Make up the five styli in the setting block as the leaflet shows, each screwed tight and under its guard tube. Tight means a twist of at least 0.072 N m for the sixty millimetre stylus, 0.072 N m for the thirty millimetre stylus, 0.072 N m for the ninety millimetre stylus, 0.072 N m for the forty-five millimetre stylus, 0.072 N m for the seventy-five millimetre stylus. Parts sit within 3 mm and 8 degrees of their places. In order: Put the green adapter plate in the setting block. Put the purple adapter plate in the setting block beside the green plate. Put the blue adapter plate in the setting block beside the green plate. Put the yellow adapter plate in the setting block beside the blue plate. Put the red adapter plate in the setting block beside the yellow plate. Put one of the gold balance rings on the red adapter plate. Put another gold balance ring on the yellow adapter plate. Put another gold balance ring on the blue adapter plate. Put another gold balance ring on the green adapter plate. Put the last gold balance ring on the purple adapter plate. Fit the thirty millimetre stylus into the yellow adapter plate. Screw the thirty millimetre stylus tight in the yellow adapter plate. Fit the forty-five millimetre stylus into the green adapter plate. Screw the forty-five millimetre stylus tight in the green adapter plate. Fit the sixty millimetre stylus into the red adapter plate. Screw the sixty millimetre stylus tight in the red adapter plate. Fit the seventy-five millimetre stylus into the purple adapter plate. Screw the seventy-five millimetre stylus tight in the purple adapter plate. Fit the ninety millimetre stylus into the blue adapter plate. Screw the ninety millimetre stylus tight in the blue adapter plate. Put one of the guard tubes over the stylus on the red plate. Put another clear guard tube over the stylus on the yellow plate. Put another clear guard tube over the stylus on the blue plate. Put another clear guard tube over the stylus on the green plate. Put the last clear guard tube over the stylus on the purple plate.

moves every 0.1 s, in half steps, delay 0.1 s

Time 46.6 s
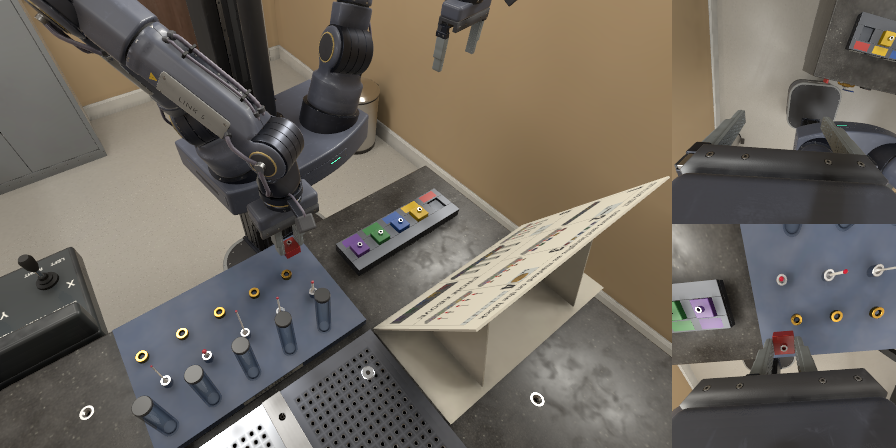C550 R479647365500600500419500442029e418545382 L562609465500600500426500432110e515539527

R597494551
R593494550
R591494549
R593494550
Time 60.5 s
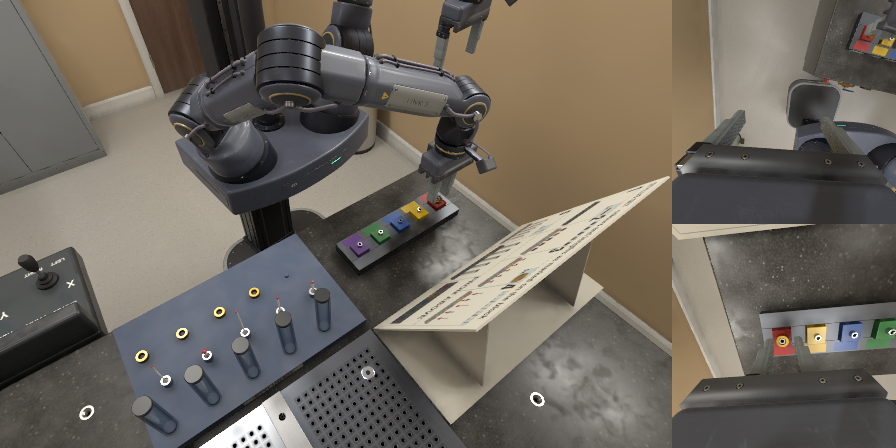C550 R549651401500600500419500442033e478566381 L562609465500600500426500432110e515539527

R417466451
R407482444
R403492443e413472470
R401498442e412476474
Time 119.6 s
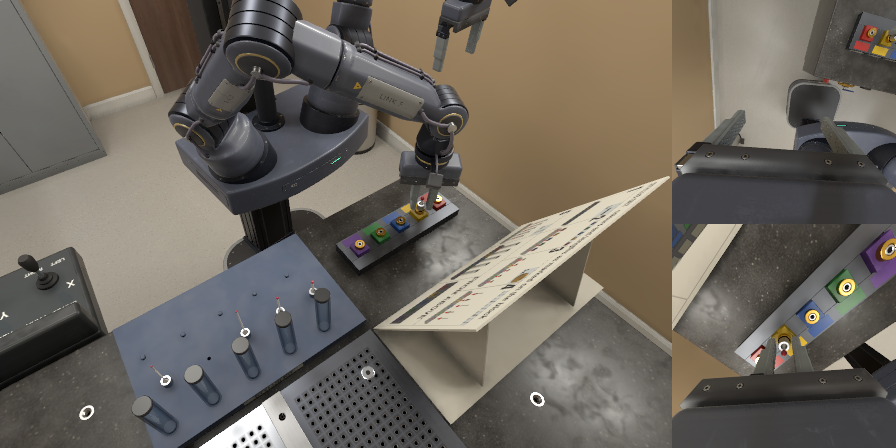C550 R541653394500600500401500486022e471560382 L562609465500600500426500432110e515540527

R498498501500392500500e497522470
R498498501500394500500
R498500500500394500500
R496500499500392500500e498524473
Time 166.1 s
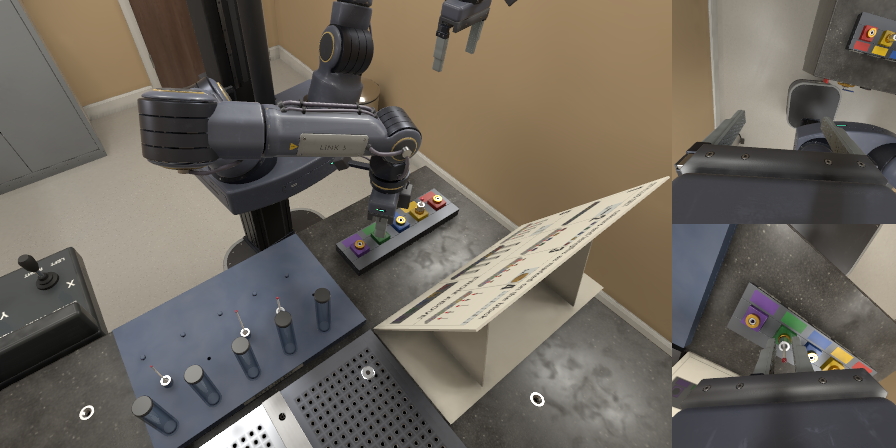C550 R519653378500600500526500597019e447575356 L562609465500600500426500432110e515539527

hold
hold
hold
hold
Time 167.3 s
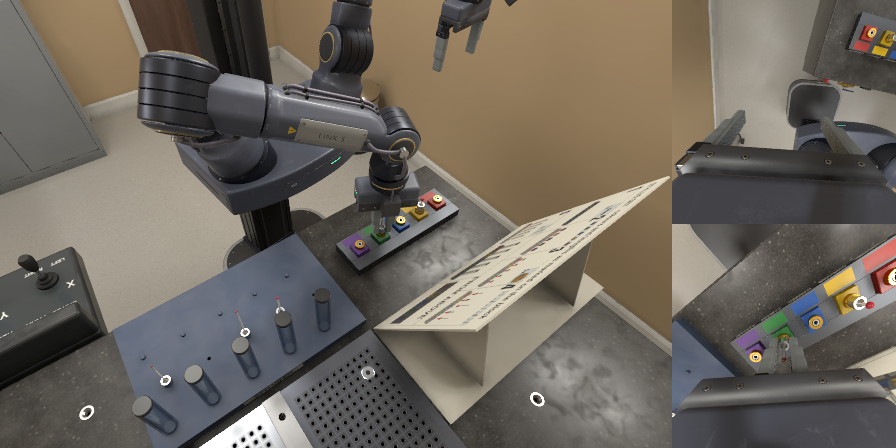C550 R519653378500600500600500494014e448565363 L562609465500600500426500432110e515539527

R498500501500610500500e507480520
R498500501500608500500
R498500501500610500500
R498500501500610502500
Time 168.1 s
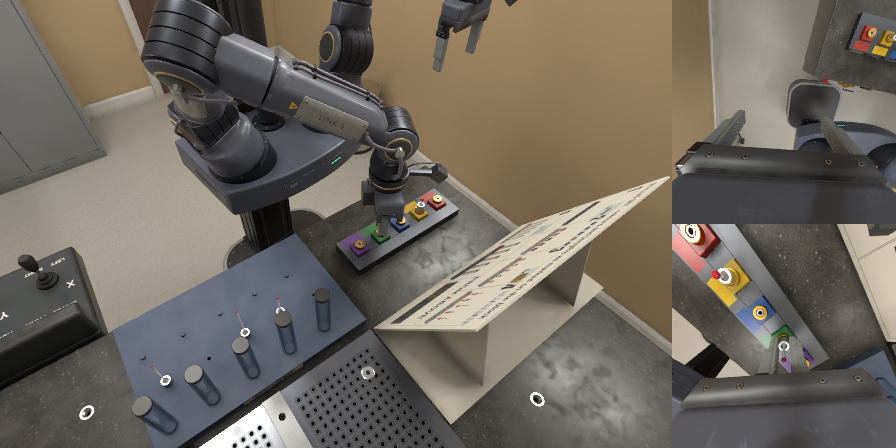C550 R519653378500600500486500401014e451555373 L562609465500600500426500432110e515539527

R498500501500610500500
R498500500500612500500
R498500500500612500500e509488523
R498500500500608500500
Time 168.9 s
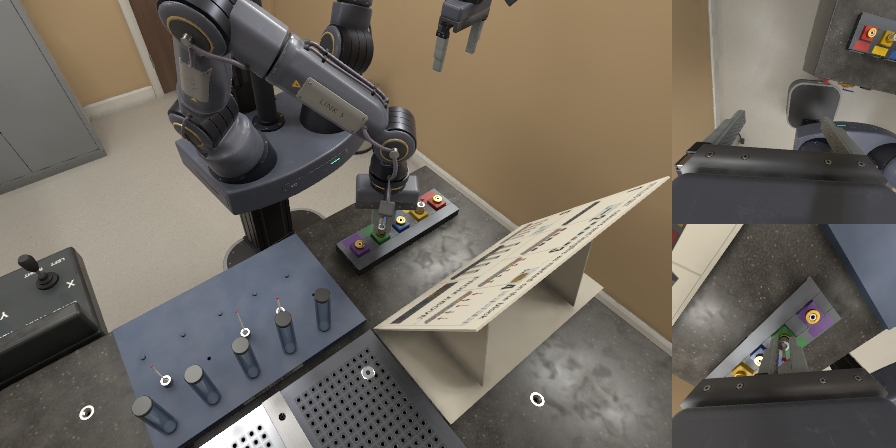C550 R519653378500600500403500523014e456548385 L562609465500600500426500432110e515540527

R498500501500610500500e513492524
R498500501500610500500
R498500501500608500500
R498500501500600500510
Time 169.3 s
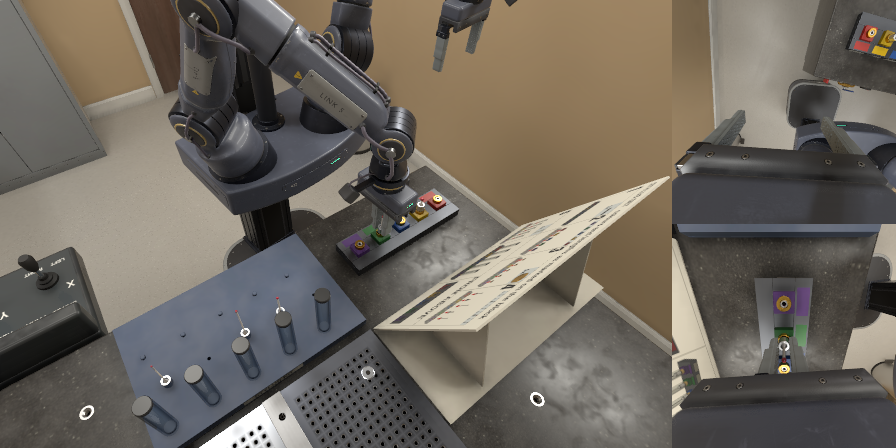C550 R519653378500600500452500588014e458546392 L562609465500600500426500432110e515540527

R498500501500564500509
hold
R498500501500504500500
hold
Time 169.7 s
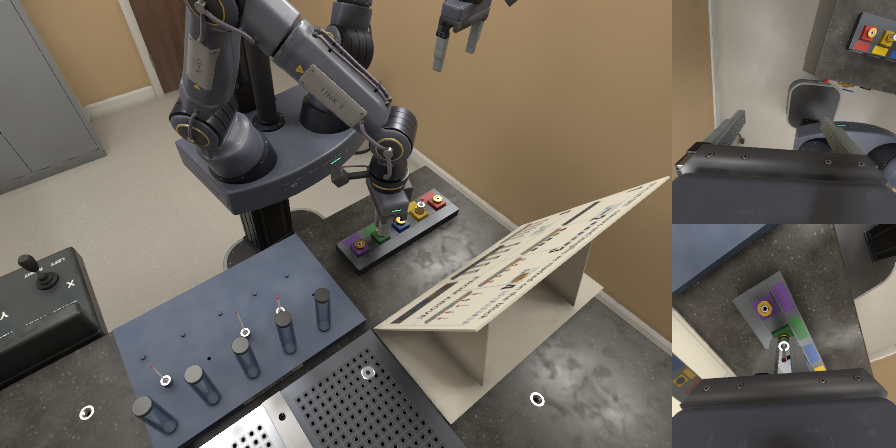C550 R519653378500600500479500598023e459546394 L562609465500600500426500432110e515540527

hold
R498498500500492500500
R498498500500454500500
R498500500500412500500
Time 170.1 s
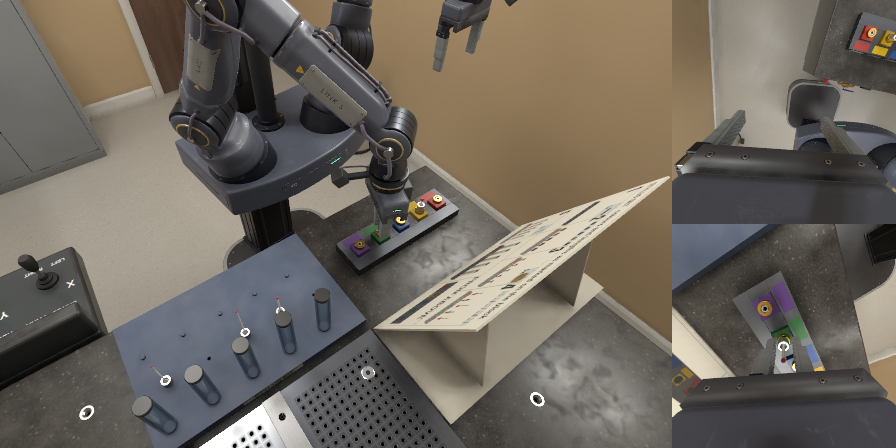C550 R519653379500600500464500593023e459546393 L562609465500600500426500432110e515540527

R498500500500394500500e486512466
R498498500500390500500
R498498500500388500500
R500498502500392500500
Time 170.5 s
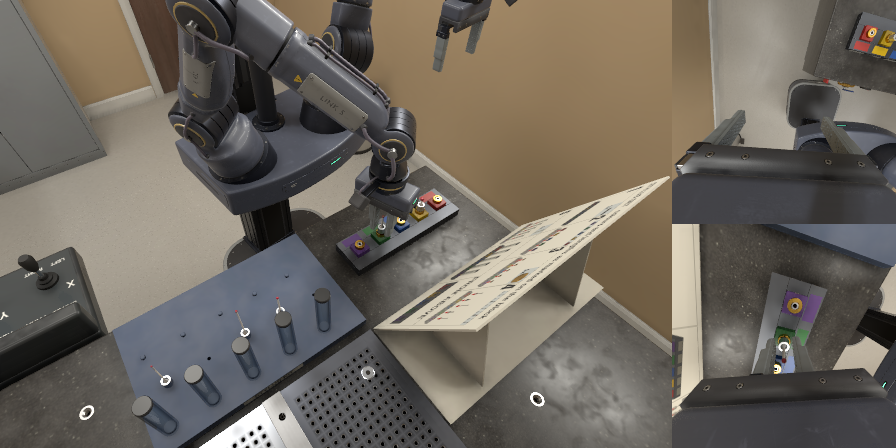C550 R519653378500600500408500538023e456548386 L562609465500600500426500432110e515540527

R498498501500390500500
R498498500500390500500e487514468
R498500501500390500500
R498500501500390500500
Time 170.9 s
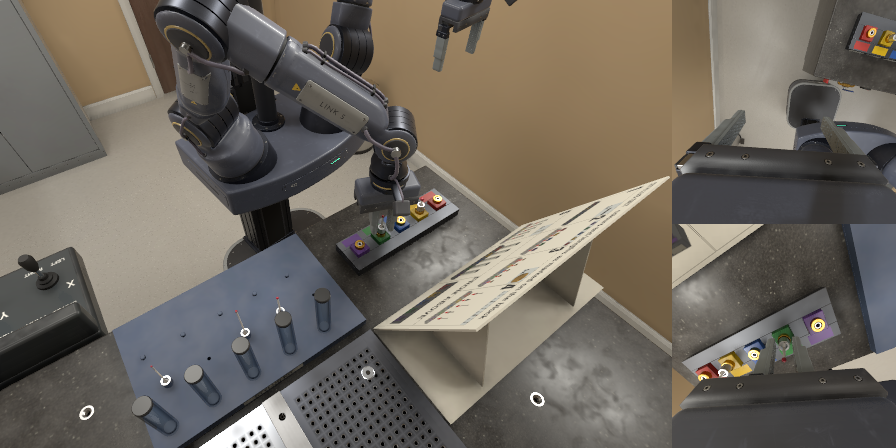C550 R519653378500600500410500456023e454551380 L562609465500600500426500432110e515540527

R498498500500392500500
R498498500500392500500
R498500501500390500500e489522468
R498500501500390500500
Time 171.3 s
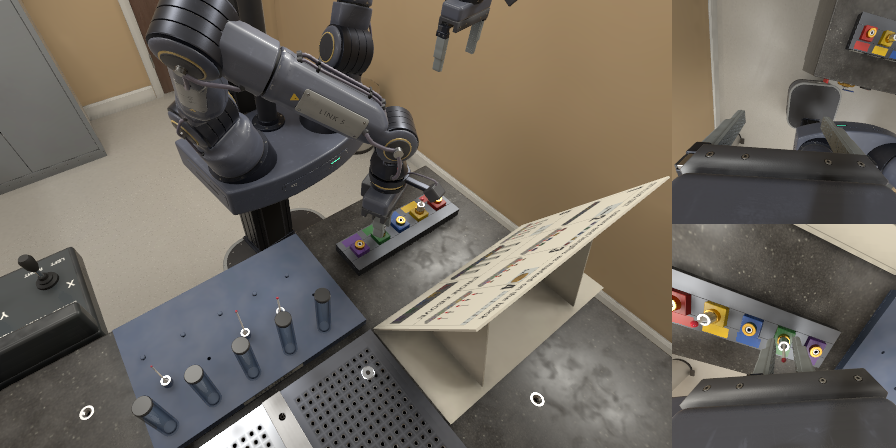C550 R519653378500600500470500404023e451555374 L562609465500600500426500432110e515540527

R498500500500390500500
R500498500500392500500
R498498501500390500500
R498498501500390500500
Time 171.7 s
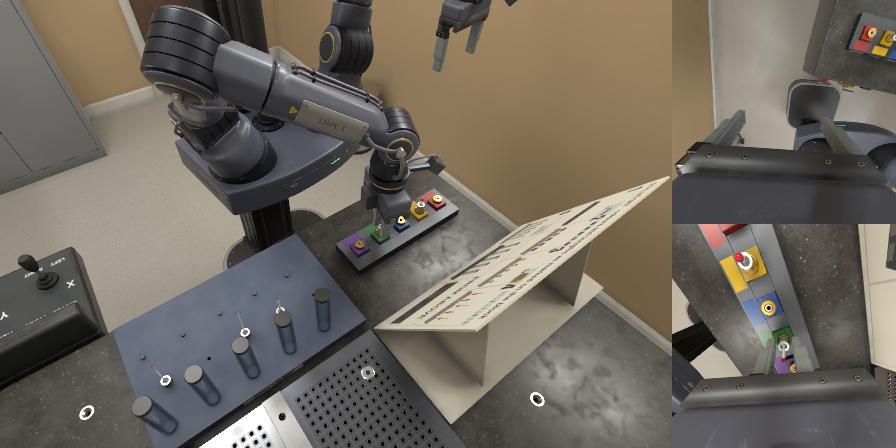C550 R519653378500600500551500414023e449559369 L562609465500600500426500432110e515540527

R498500501500392500500e495526472
R500500502500392500500
R498500500500388500500
R498498500500390500500
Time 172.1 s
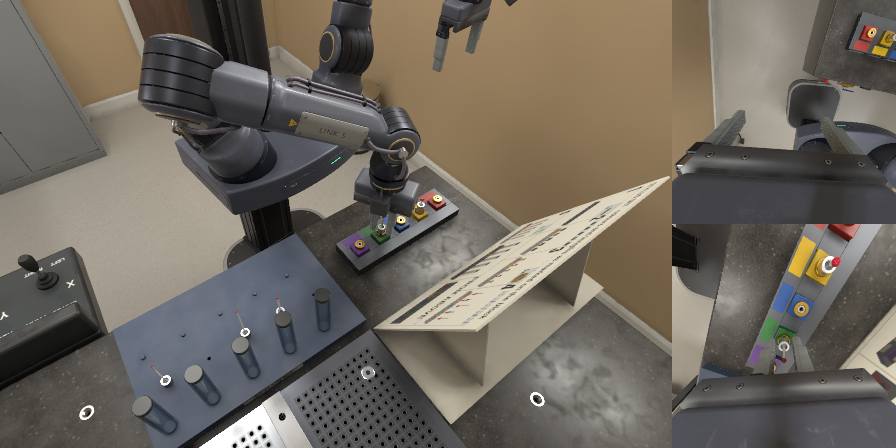C550 R519653378500600500598500480023e448564363 L562609465500600500426500432110e515539527

R498498501500392500500e494530476
R500498502500392500500
R498500500500390500500
R498500500500390498500
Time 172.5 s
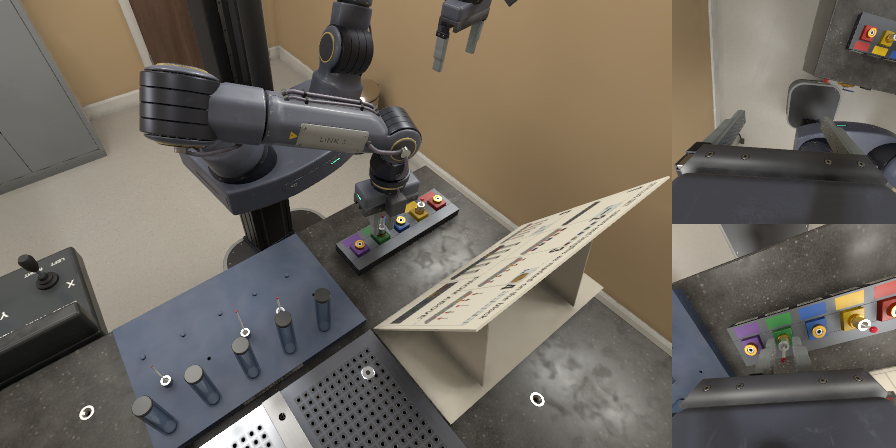C550 R519653378500600500581500558023e447570359 L562609465500600500426500432110e515540527

R498498501500390498500
R498498501500396500500e499530481
R498500501500438500500
R500500502500478500500
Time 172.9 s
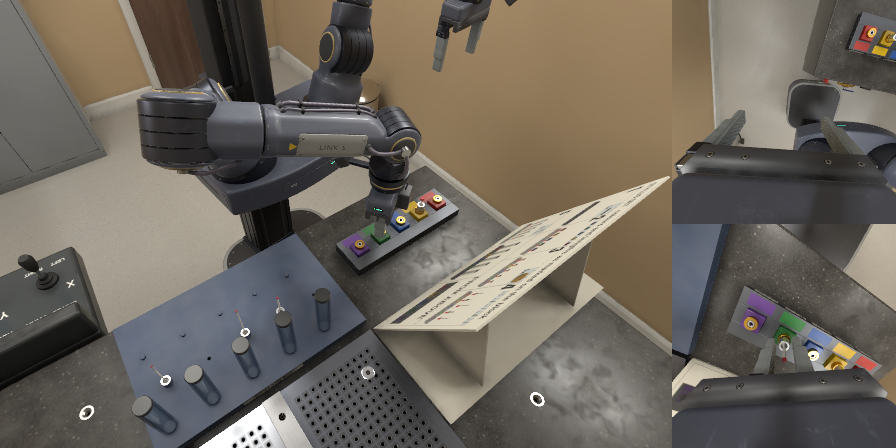C550 R519653378500600500526500597023e446576355 L562609465500600500426500432110e515540527

hold
R498498500500500500477
R498498500
hold
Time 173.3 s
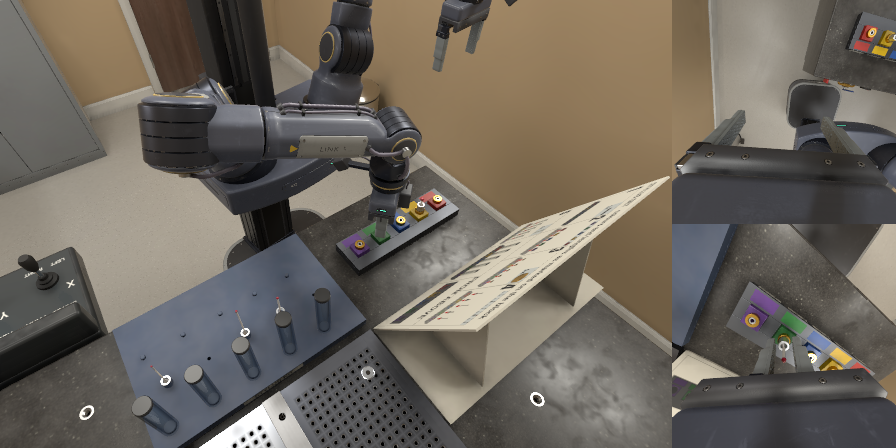C550 R519653378500600500524500597018e446576355 L562609465500600500426500432110e515540527

hold
hold
hold
R498500501500546500500
R498500501500592500500
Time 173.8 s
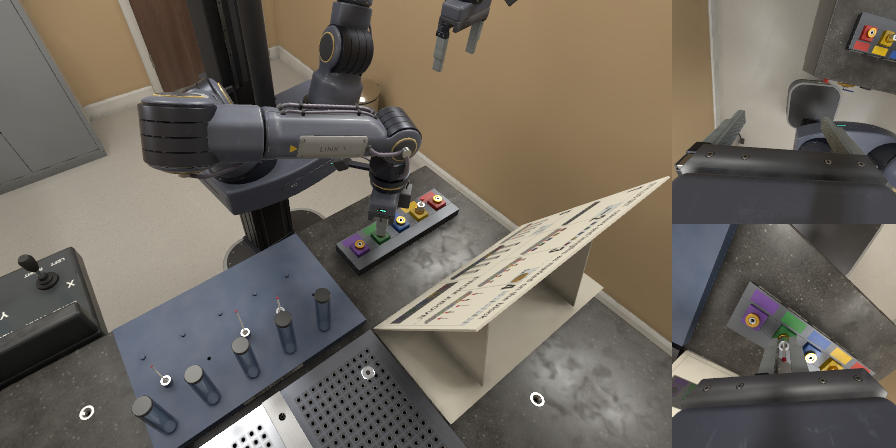C550 R519653378500600500528500596014e446574356 L562609465500600500426500432110e515540527

R498500501500608500500e504474517
R498500501500612500500
R498500501500608500500
R498500501500610500500e506478518
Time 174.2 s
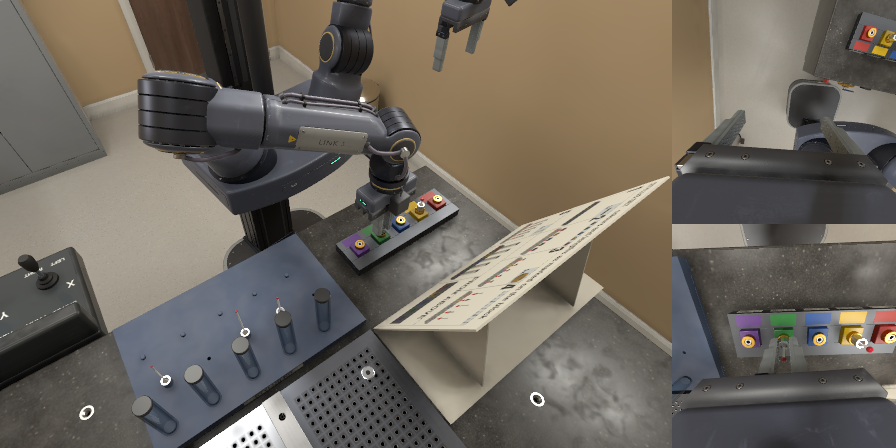C550 R519653378500600500589500545014e447568360 L562609465500600500426500432110e515539527

R498500501500612500500
R498500501500610500500
R500500502500610502500
R498500501500610502500
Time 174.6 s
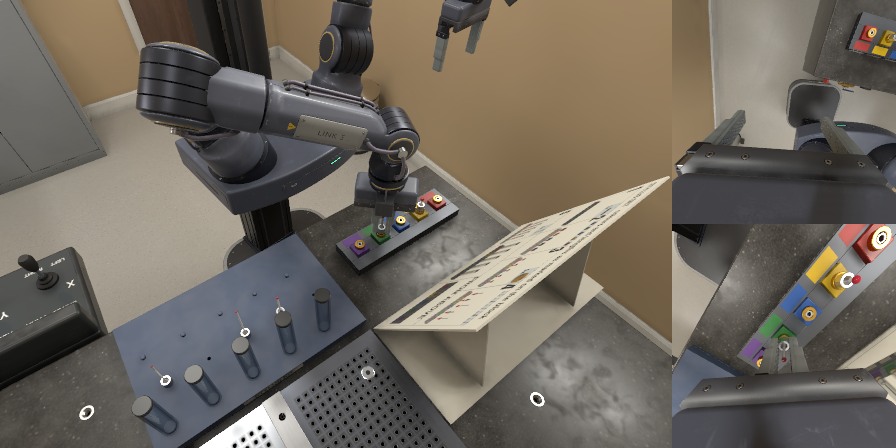C550 R519653378500600500593500464014e449562365 L562609465500600500426500432110e515539527

R498500501500608500500e505482520
R498500501500608500500
R498500501500608500500
R498500501500608500500
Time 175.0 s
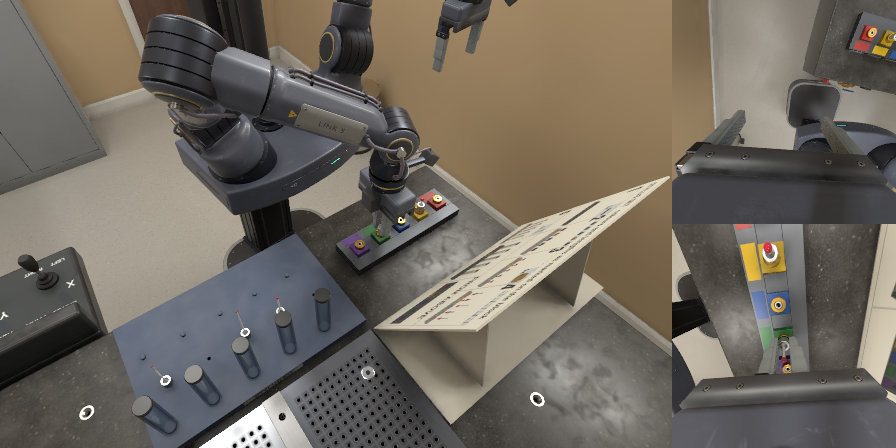C550 R519653378500600500537500407014e450558370 L562609465500600500426500432110e515540527

R498500501500612500500
R498500501500612500500e509484521
R498500501500610500500
R498500501500610500500
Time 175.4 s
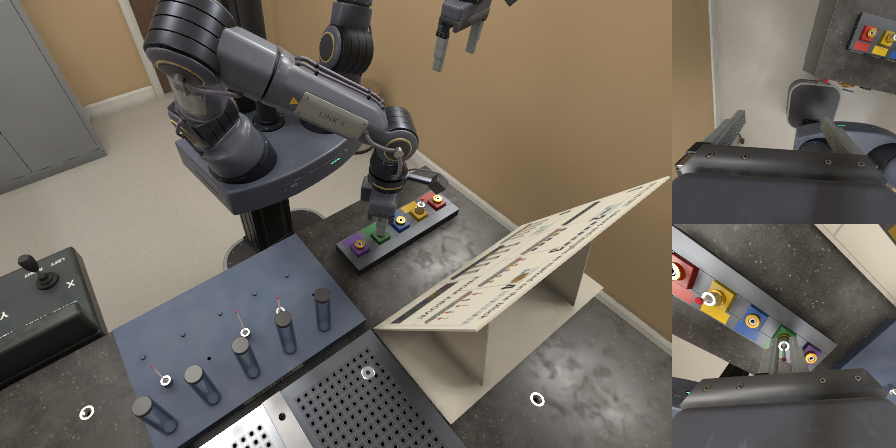C550 R519653378500600500456500410014e452554376 L562609465500600500426500432110e515539527

R498500501500610500500
R498500501500608500500
R498500501500608500500
R498500501500610500500
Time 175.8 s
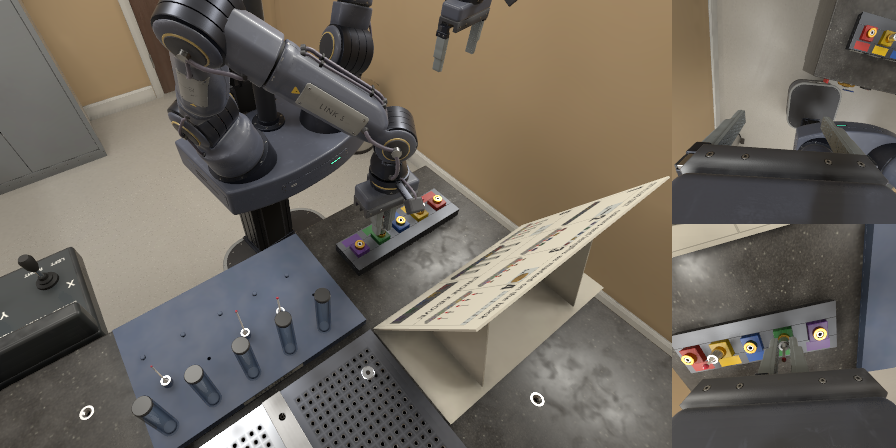C550 R519653378500600500404500472014e454550382 L562609465500600500426500432110e515539527

R498500501500608500500e511492521
R498500501500610500500
R498500501500612500500
R498500501500610500500
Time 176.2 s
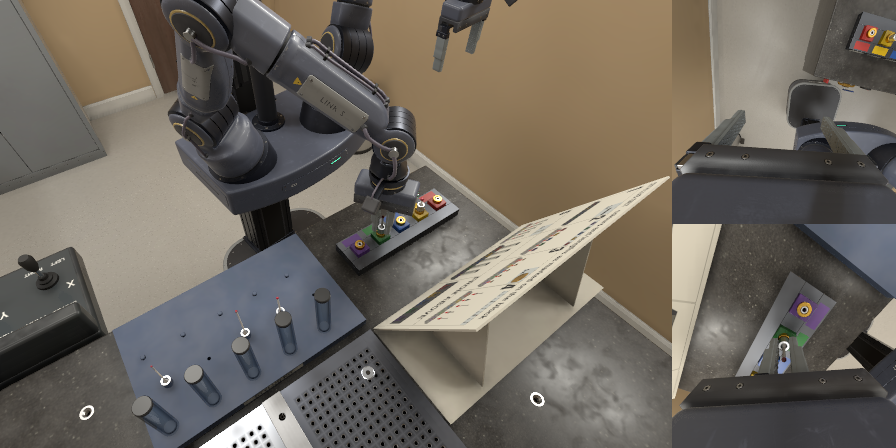C550 R519653378500600500415500552014e457547388 L562609465500600500426500432110e515539527

R498502501500608500500
R498500501500602500510
R498500501500564500509
R498500501500522500500
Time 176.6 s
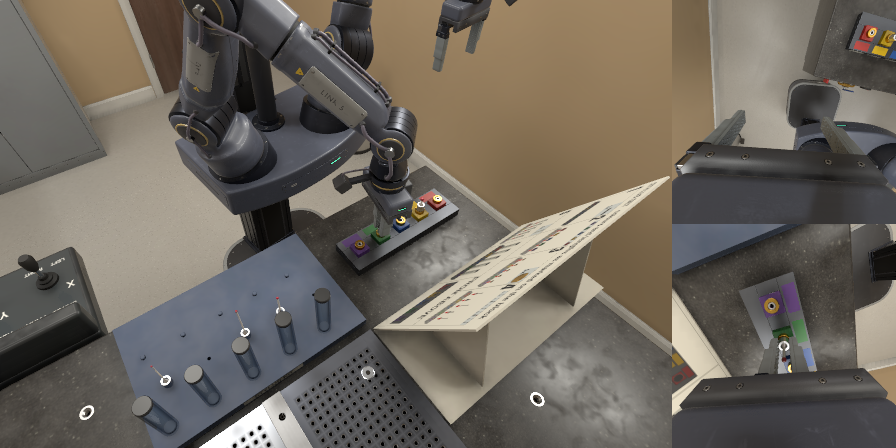C550 R519653378500600500474500597014e459546394 L562609465500600500426500432110e515540527

hold
hold
hold
R500500500500492500500
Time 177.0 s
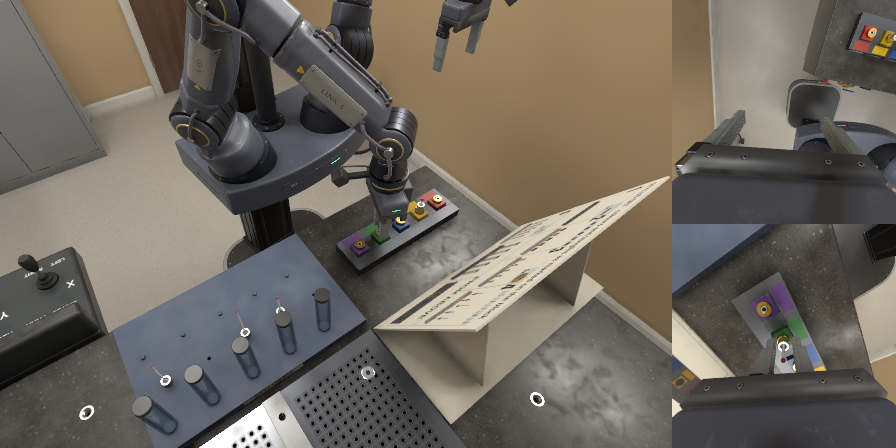C550 R519653379500600500479500598023e460546394 L562609465500600500426500432110e515540527

R498500500500454500500e493506480
R498498500500414500500
R498498500500394500500
R498498501500392500500
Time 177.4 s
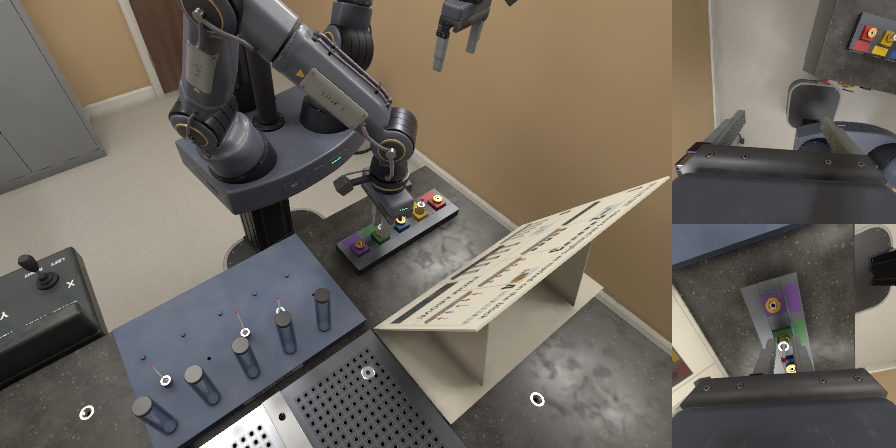C550 R519653378500600500439500579023e458547389 L562609465500600500426500432110e515539527

R498498501500394498500
R498498500500392498500
R498500500500394500500e487516468
R498500501500390500500
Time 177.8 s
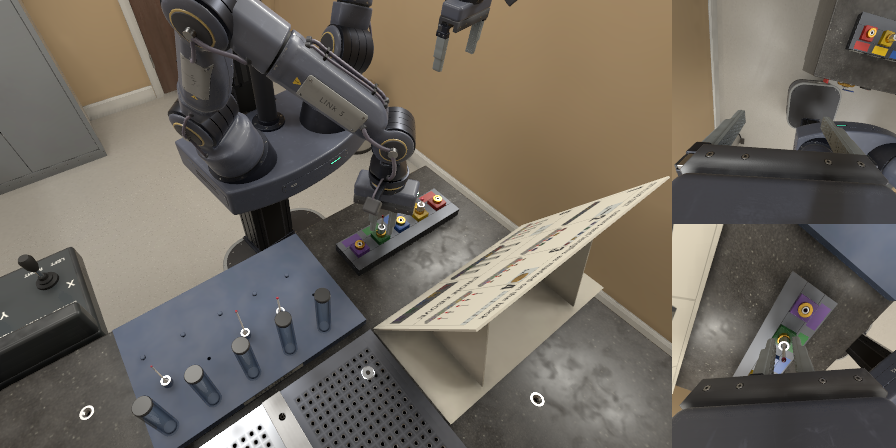C550 R519653378500600500401500510023e455550383 L562609465500600500426500432110e515540527

R498498500500392500500
R498498501500392500500
R500500502500392500500
R498500500500394500500
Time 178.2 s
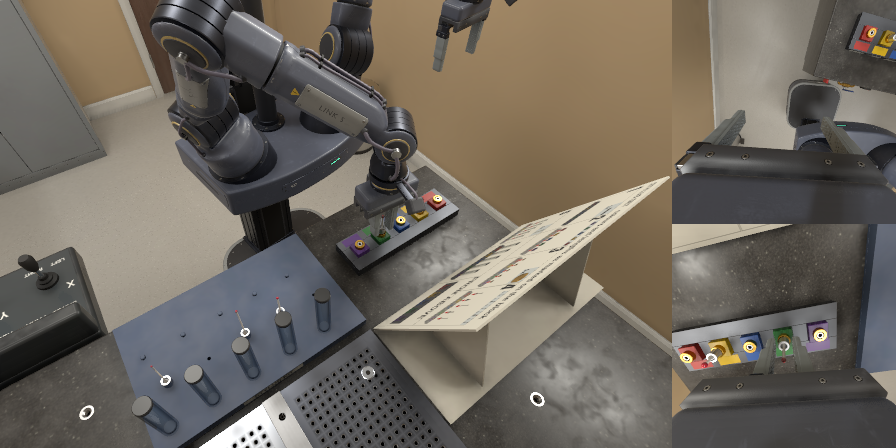C550 R519653378500600500425500434023e453553377 L562609465500600500426500432110e515540527

R498498500500392500500e491520469
R498498501500392500500
R498500501500390500500
R498500501500394500500
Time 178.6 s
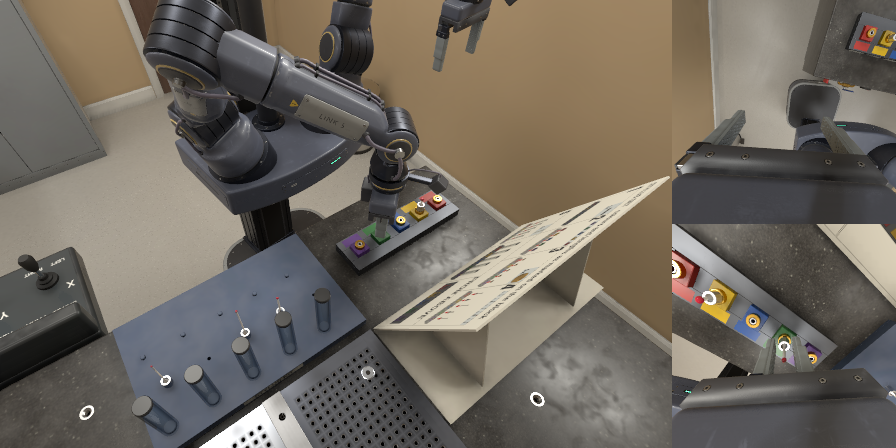C550 R519653378500600500497500400023e451557371 L562609465500600500426500432110e515539527

R498498500500394500500
R498498500500394500500e492526473
R498498501500392500500
R498500501500392500500
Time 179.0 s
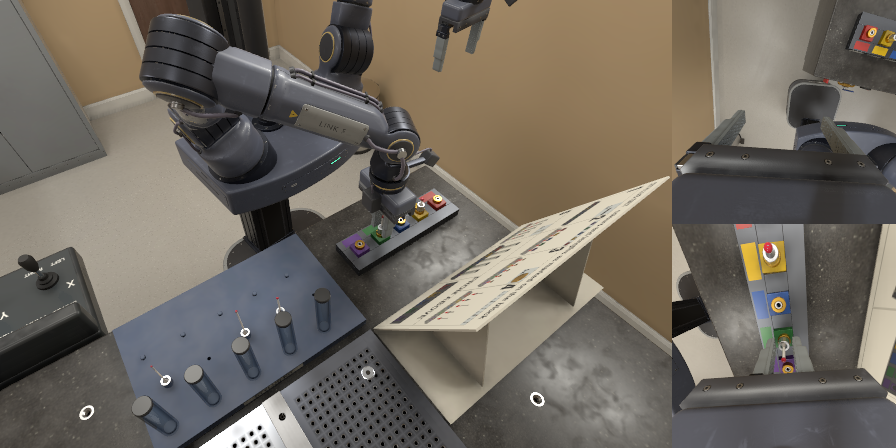C550 R519653378500600500571501430023e449562366 L562609465500600500426500432110e515540527

R500500502500394498500
R500500502500390498500e494528474
R498498500500390500500
R498498500498400500500
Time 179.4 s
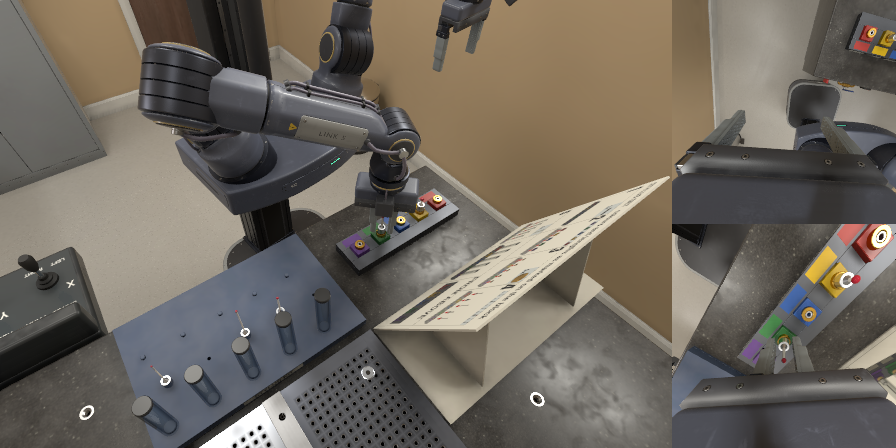C550 R519653378500600500600500503023e448567361 L562609465500600500426500432110e515539527

R498498501498436500500
R498500501500480500500
hold
R500498500500500500477
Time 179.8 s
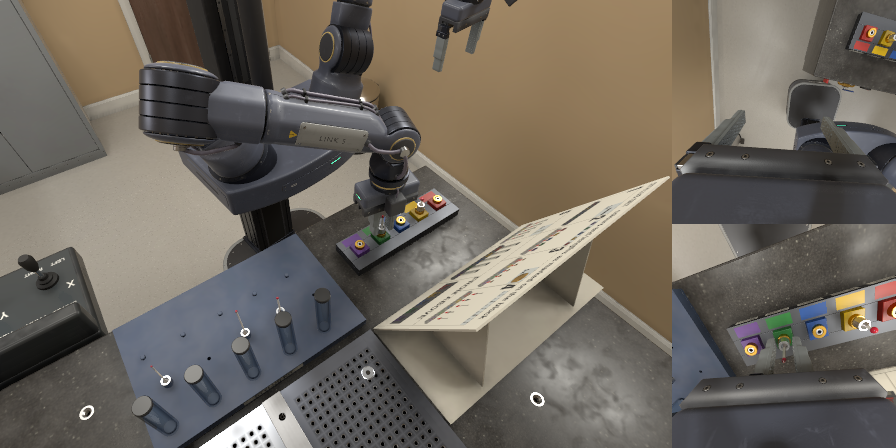C550 R519653378500600500591500541023e447569360 L562609465500600500426500432110e515539527

hold
hold
R498500501
hold
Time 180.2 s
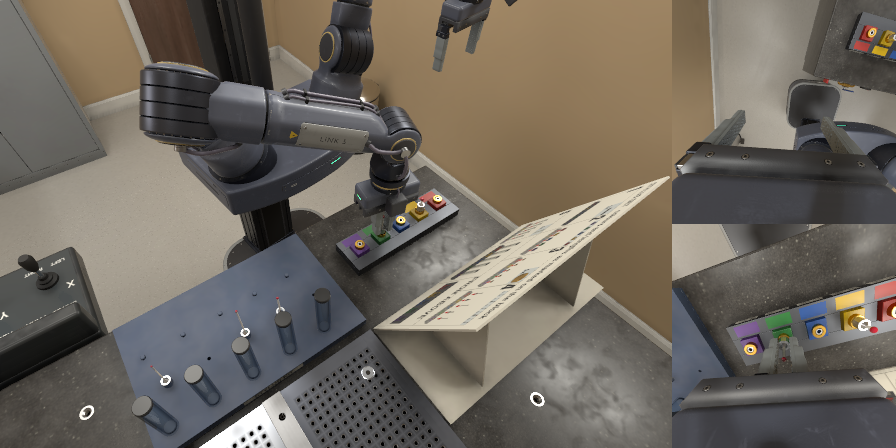C550 R519653378500600500591500541014e447569360 L562609465500600500426500432110e515539527

hold
R498500501500544500500
R498500501500586500500e503484513
R498500501500600500500
R498500501500602500500
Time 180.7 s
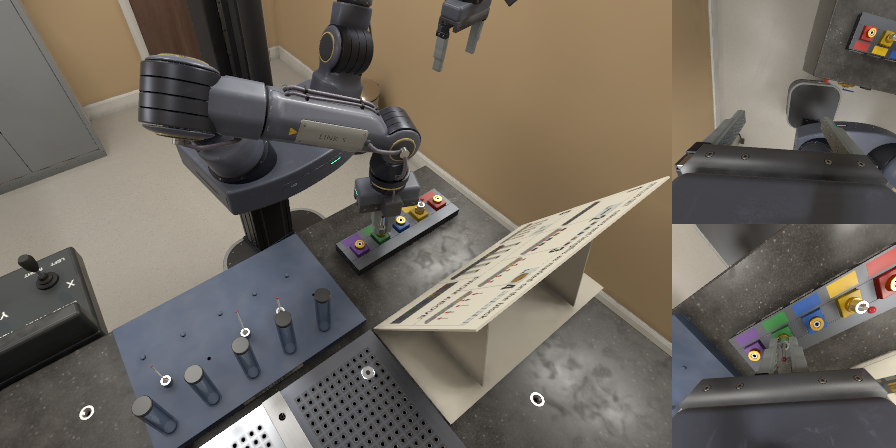C550 R519653378500600500600500501014e448566362 L562609465500600500426500432110e515540527

R498500501500604500500
R500500502500602500500
R500500502500602500500e508484518
R500500502500602500500
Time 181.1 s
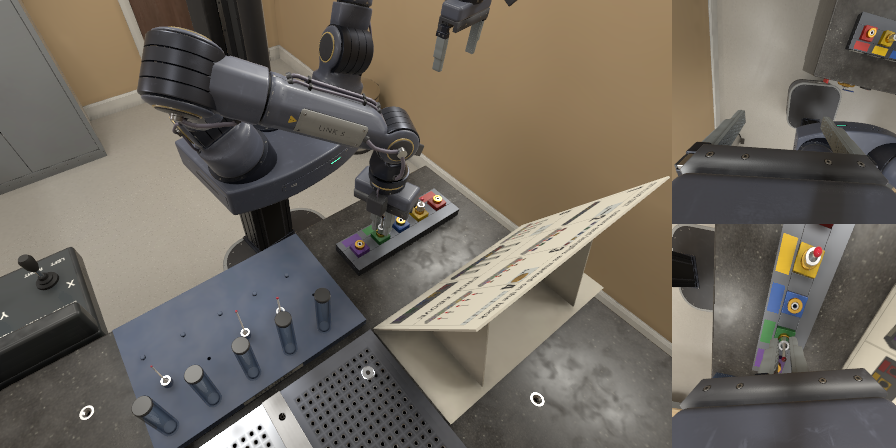C550 R519653378500600500571500430014e449560367 L562609465500600500426500432110e515540527

R500500502500602500500
R500500502500604500500
R500500502500602500500
R500500502500604498500
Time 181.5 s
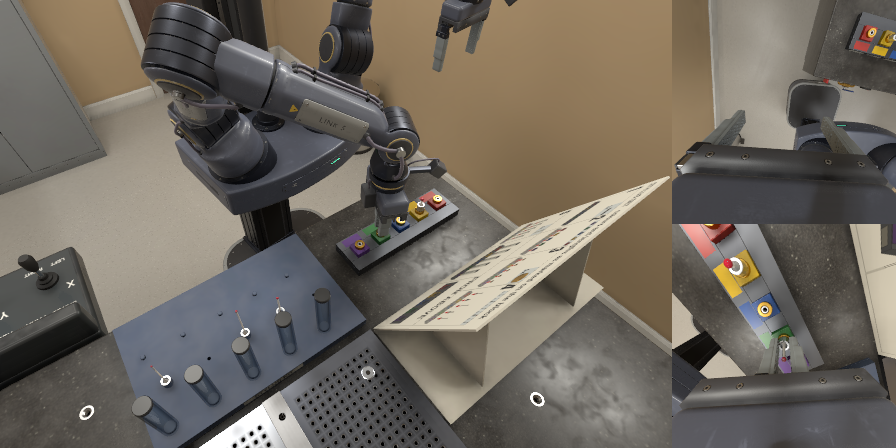C550 R519653378500600500502500400014e451556373 L562609465500600500426500432110e515540527

R498500500500602498500e506486518
R500500500500600500500
R500500500500604500500
R498500501500604500500
